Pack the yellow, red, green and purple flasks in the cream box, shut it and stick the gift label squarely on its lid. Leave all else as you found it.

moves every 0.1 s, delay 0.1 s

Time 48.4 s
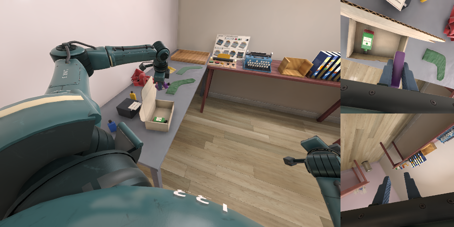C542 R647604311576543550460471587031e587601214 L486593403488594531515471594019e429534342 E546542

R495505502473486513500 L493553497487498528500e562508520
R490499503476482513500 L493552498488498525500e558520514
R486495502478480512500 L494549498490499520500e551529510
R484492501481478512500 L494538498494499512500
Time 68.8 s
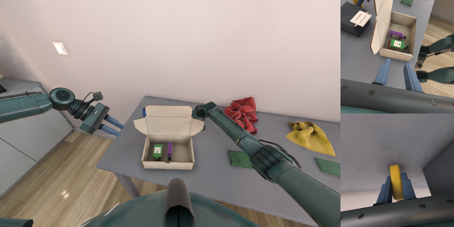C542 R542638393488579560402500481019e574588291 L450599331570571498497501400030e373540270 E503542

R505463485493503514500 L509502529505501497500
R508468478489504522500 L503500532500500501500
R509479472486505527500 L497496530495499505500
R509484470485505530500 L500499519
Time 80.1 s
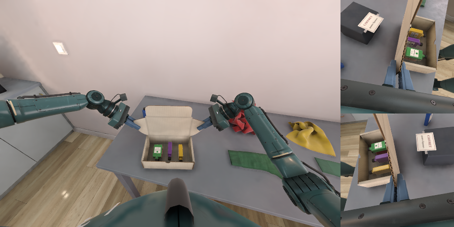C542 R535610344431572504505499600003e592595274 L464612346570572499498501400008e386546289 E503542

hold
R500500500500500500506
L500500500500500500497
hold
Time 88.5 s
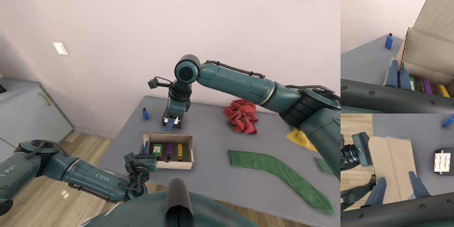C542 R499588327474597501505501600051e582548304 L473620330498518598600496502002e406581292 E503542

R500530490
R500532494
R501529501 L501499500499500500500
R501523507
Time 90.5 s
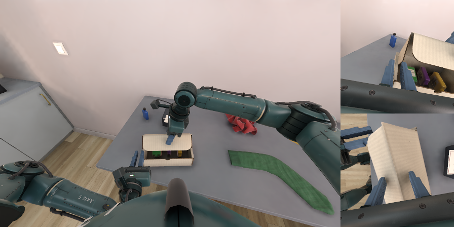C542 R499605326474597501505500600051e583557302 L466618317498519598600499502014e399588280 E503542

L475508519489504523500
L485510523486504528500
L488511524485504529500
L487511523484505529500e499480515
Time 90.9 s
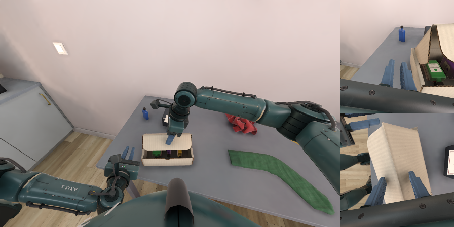C542 R499604326474597501505500600051e583557302 L456621324495533594595531494014e388579277 E503542

L486510522483506529500e500479516
L486509521482507528500e500479515
L486508520481507526500e501480514
L486507518479508524500e501478514
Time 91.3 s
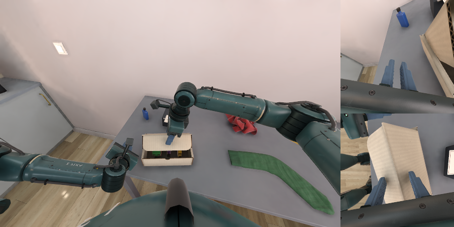C542 R499605326474597501505500600051e583557302 L450625333486551585574563474014e388571283 E503542

L486505516477509522500
L488503514475511519500
L491501513473512516500
L497498512472513512500
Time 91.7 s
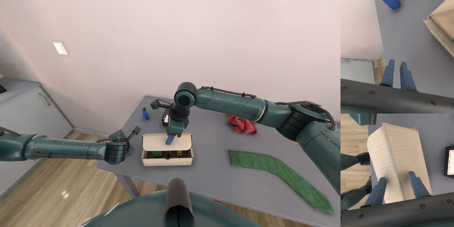C542 R499605326474597501505500600051e583557302 L445627340478571567547568443014e388562288 E503542

L504496510471514506500
L514492510471515499500
L523489511472515492500
L534487514474514484500
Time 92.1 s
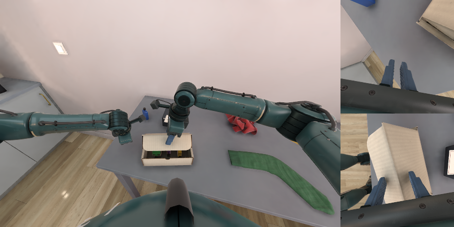C542 R499605326474597501505500600051e583557302 L448624345484591537529540413014e391553293 E503542

L542487516477512479500
L548491516480508475500e522505516
L551497515481503473500e526513516
L549505512481498472500e528522514
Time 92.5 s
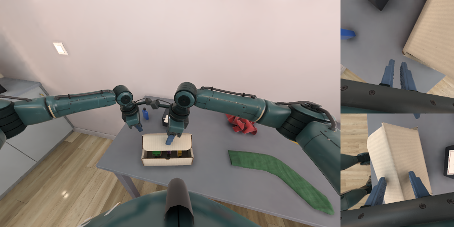C542 R499605326474597501505500600051e583557302 L466620351518598506522502402014e398552299 E503542

L547512510480495473500e531528512
L544517507480492474500
L542520505481490475500
L538522501483490477500
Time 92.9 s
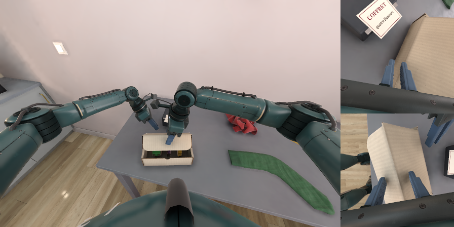C542 R499604326474597501505500600051e583557302 L485624355554583483524466409014e411562304 E503542

L533522498486490481500
L524518494491493487500
L515514490
L507509491
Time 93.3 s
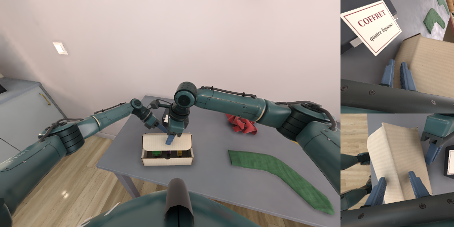C542 R499604326474597501505500600051e583557302 L497632354574564478523446419014e422575303 E503542

hold
hold
hold
R500505501503499500500
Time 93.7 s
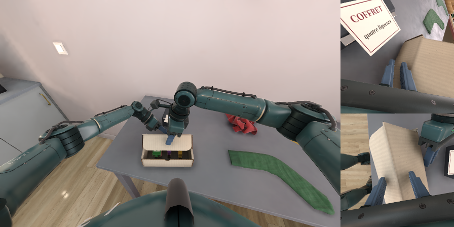C542 R499604325474597501505500600051e583557302 L499633353574563478523445419014e422577303 E503542

R500509499507498500500
R501515497512498500500
R501519496516498500500
R502521496519498499500
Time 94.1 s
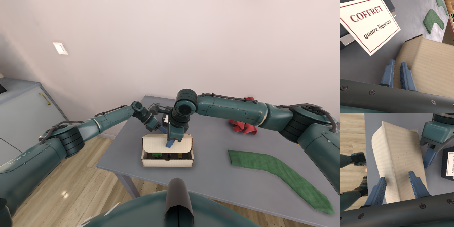C542 R499608324474596511502489599051e585558301 L499633353574563478523445419014e422577303 E503542

R501521497519499500500
R501516499515499500500
R501511501510500500500
R500505503506500500500
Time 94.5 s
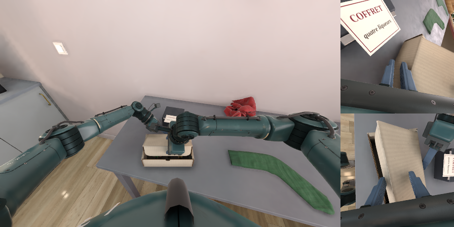C542 R499615323474591532500467595051e587562299 L499633353574564478523446419014e422577303 E503542

R500503503
hold
hold
R500502502
R500504502502500500500
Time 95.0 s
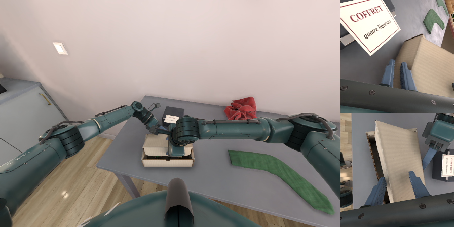C542 R499616323474590534501465594051e587563299 L499633353574564478523445419014e422577303 E503542

R500506502504500500500
R500506502504500500500
R500506501504500500500
R500506502
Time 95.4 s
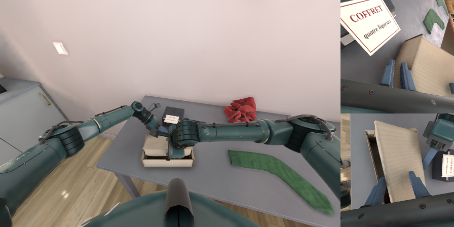C542 R499617323475589537500462593051e587564298 L499633353574564478523445419014e422577303 E503542

R500507501501501500500
R501506501497501500500
R501505500492500500500
R501505500486500500500
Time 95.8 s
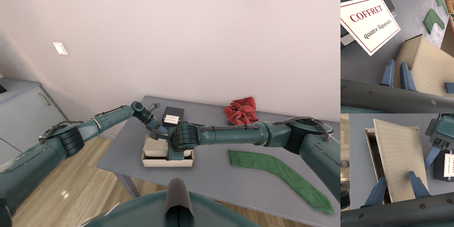C542 R499620322475590537501462593051e587566298 L499633353574564478523445419014e422577303 E503542

R501506498482501500500e497494503
R500507497480501500500e497498502
R501508496480501500500e495500502
R501509496479501500500e493505501
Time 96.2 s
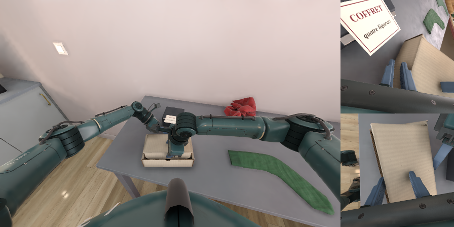C542 R499621321475595516501484599052e586564299 L499634353574564478523446419014e422577303 E503542

R501509497480501500500e492506501
R500510497483501500500
R500500502506500500500 L500501501500500500500
R500499502
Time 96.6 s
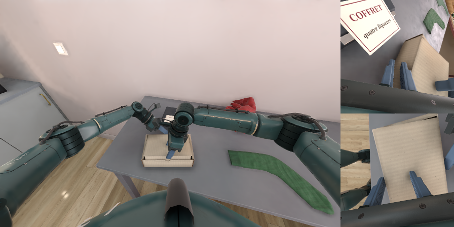C542 R499622320474596494501507600054e583565300 L499634353574564478523446419014e422577303 E503542

hold
hold
hold
hold
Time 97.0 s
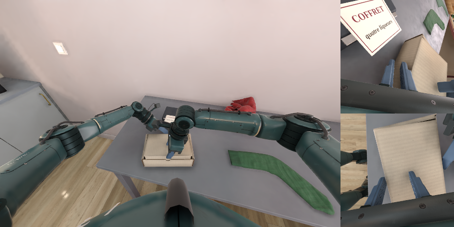C542 R499621320474597503501497600051e585564299 L499634353574563479524446419014e422577302 E503542

R500501500500500500500
R501501499499499500500
R502502497497499500500
R502503497494499500500
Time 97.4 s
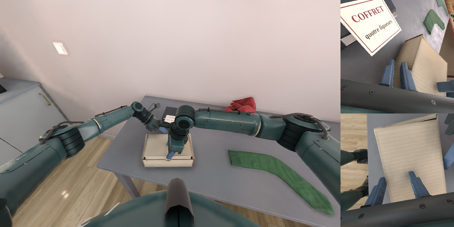C542 R499622320474597501500499600051e585564299 L499634353574563479523446419014e422577302 E503542

R501504497492499500500
R500505498491500500500
R500506498491500499500
R500506498493500499500
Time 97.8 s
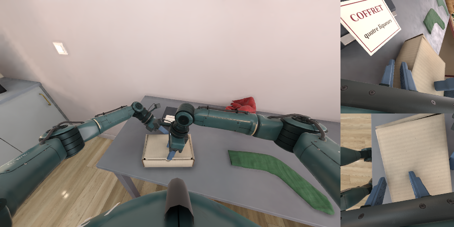C542 R499623319474596490499510599051e584565299 L499634353574564479523446419014e422577302 E503542

R500506498496500500500
R500506499
R500505499499500500500
hold
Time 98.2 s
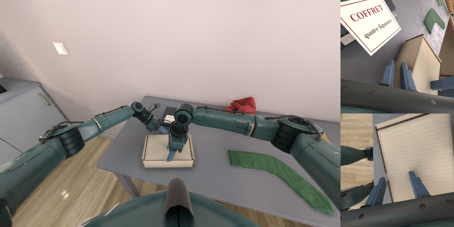C542 R499625318474595485499515599051e582567299 L499634353574564479523446419014e422577302 E503542

hold
R501494500 L500492501
R502486501500502501496 L499483503500499501512
R507480505503510507500 L495478505503496508500
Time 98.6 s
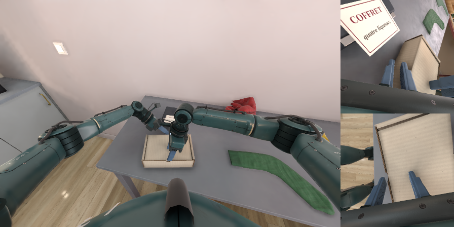C542 R500623318474595485499516599050e582567299 L499632353574564479523446419014e422576302 E503542

R514481509507517513496 L490481506506492516500
R518486513510521518500 L486493505509488522500
R518491515511520520496 L483505504512486523500
R519493517511514523500 L481508506518485519500e479475499
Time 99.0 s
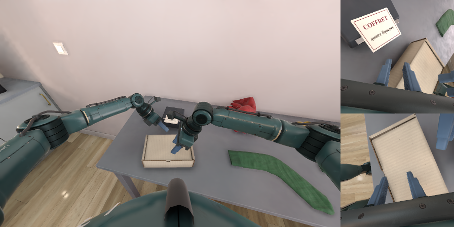C542 R505617323455589504521507597039e596567293 L494627355558581495545462419026e414568304 E503542

R522493518511507523496 L482503510524486513500
R522496515508500517500 L489493514529492504500
R517499510505495510496 L497484516531499497500
R509501506502495504500e507496494 L503479517531505493500
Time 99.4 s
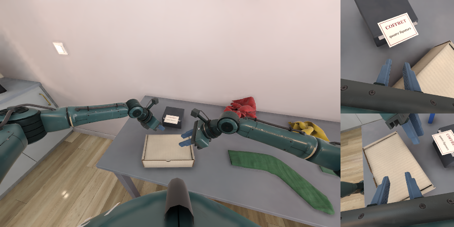C542 R514614329434572519528501596031e611570278 L488626360545583533561499421026e405559302 E503542

R503501502500498501496 L506475517530510493500
R500500500 L508473517529513495500
R500500499500500500496 L507474515529515497500
L506477514529517499500
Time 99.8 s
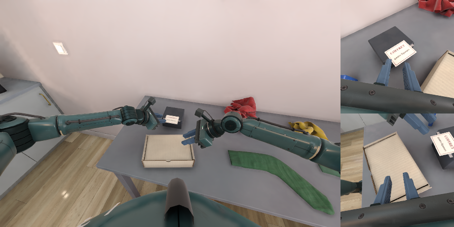C542 R516615330431571517525501597023e613570277 L491616366559559556550528418026e399562297 E503542

R500500500500500500496 L504479513528517501500
L503483510528517503500
R500500500500500500496 L501486508527517505500
L499490506526518507500
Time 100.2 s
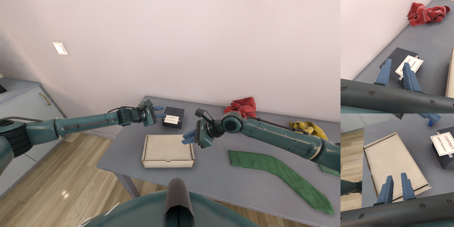C542 R516615330431571517525500597015e613570276 L493608371573536558528562427026e397564295 E503542

L497494503526518508500
L496500499525519510500
L494505497523520512500
L491511495521521514500
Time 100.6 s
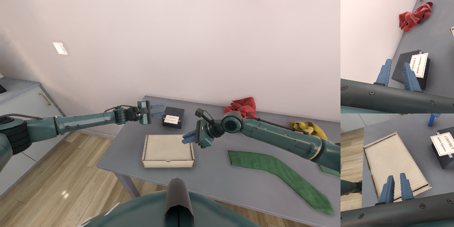C542 R516614330431571517525500597015e613570276 L492606372584526548501587450026e397562296 E503542

L487519492518521516500
L483527489515520518500
L481530488512519518500
L484526490508515515500
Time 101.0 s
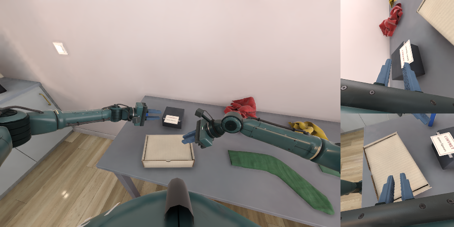C542 R516614330431571517525500597015e613570276 L486615368588537530469592478026e399558298 E503542

L488518494505510511500
L494509497502505506500
hold
hold
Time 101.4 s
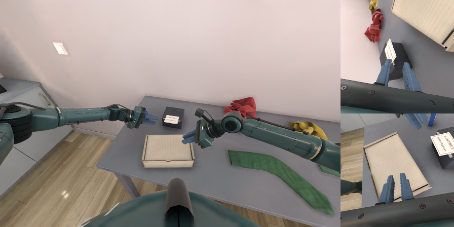C542 R516614330431571517525500597015e613570276 L481621366586547521454588489026e401556300 E503542

L502501501501500498500
L504502501501500494500
L506504502502500490500
L507505502503499486500
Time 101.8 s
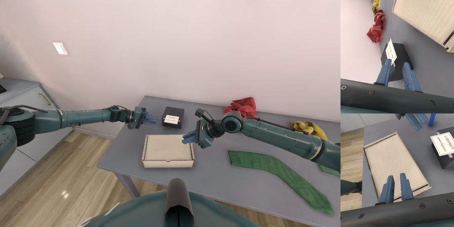C542 R516614330431571517525500597015e613570276 L482622366588542521459591490026e401558300 E503542

L507506502504499484500
L507507503505500482500
L508506503505500482500
L510506503504499483500
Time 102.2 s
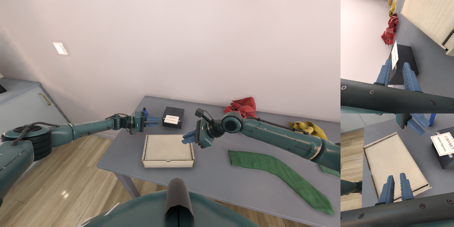C542 R516614330431571517525500597015e613570276 L486624367595519523482598495026e405572297 E503542

L513505503503499486500
L517504504503499490500
L517502505502500495500
L515500504
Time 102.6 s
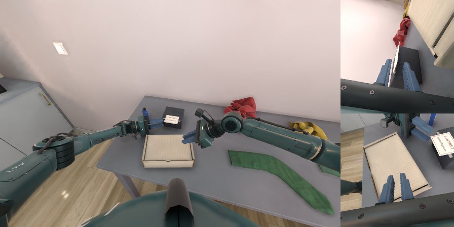C542 R516614330431571517525500597015e613570276 L492626369597500525500600500026e416583296 E503542

L509500502
L504500501
hold
L500500500500500500495
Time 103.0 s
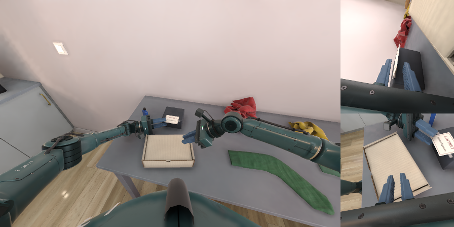C542 R516614330431571517525500597015e613570276 L495626369597500524500600500026e421584298 E503542

hold
L500500500500500500495
hold
L500500500500500500495
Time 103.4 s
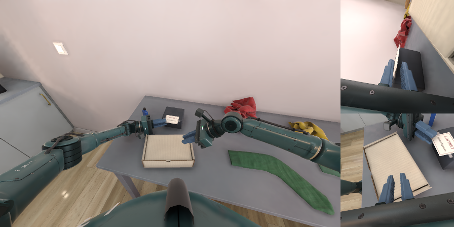C542 R516614330431571517525500597015e613570276 L495626369597500524500600500016e421584298 E503542

hold
L500500500500500500497
hold
L499500500500500500497
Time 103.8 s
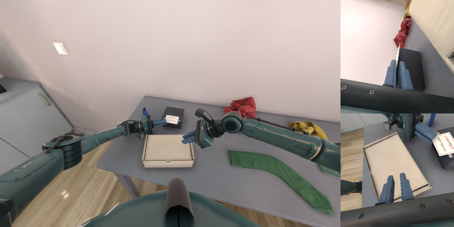C542 R516614330431571517525500597015e613570276 L495626369597500524500600500007e421584298 E503542

hold
hold
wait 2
L500500500500500502500
L500500500501500506500
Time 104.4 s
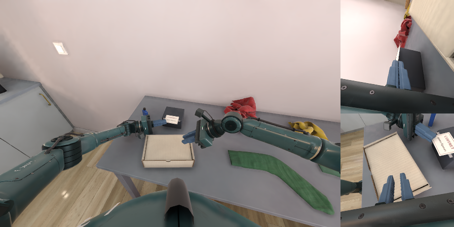C542 R516614330431571517525500597015e613570276 L495626369597500524500600500000e421584298 E503542

L500499500502500511500
L500498500503500514500
L501497500504500516500
L501496500504500517500
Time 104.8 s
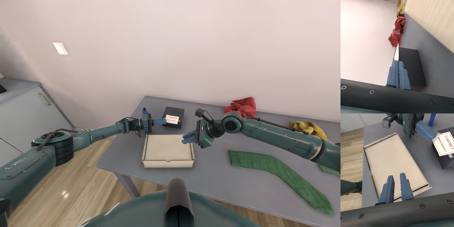C542 R516614330431571517525500597015e613570276 L495626369596512525487599503000e415579298 E503542

L501494500504500517500
L501492500504500515500
R500500500 L501485500504500511500
L501478500503500507500
